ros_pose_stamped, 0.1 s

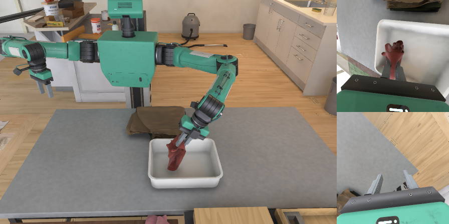R 472 -329 205, 0 1 -100, -51 -86 0, 59. L 715 333 137, 4 -49 -87, -9 86 -49, 13. Base. Camera 1509 338 815, -83 -6 -55, -8 100 1
right_pose: {position: {x: 0.4719, y: -0.3287, z: 0.2048}, orientation: {x: -0.965, y: 0.262, z: 0.003, w: 0.003}}
right_gripper: {position: 0.0594}
left_pose: {position: {x: 0.7153, y: 0.3330, z: 0.1374}, orientation: {x: -0.051, y: 0.965, z: -0.256, w: 0.009}}
left_gripper: {position: 0.0133}
base: {forward: 0.0000, left: 0.0000, turn_left: 0.000}

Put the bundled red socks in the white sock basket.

right_pose: {position: {x: 0.4718, y: -0.3288, z: 0.2048}, orientation: {x: -0.965, y: 0.262, z: 0.003, w: 0.003}}
left_pose: {position: {x: 0.7157, y: 0.3277, z: 0.1346}, orientation: {x: -0.050, y: 0.964, z: -0.259, w: 0.012}}
left_gripper: {position: 0.0110}
base: {forward: -0.0001, left: 0.0001, turn_left: 0.000}
